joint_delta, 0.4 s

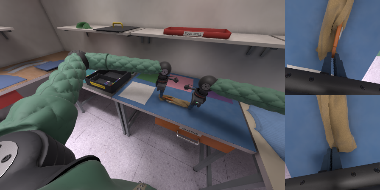R joints 87 42 -94 116 87 -78 -16, 676 -84 776, 0 14 -99, 100 0 0, 2. L joints 92 44 -96 116 90 -82 -17, 687 125 808, 0 -5 -100, -100 -3 0, 8. Torso joints 508. Base. Camera 140 35 1275, 69 31 -66, 41 -91 0

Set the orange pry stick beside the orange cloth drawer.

R494499496498493505500498 L492525501506493499482492 T510 B500500500
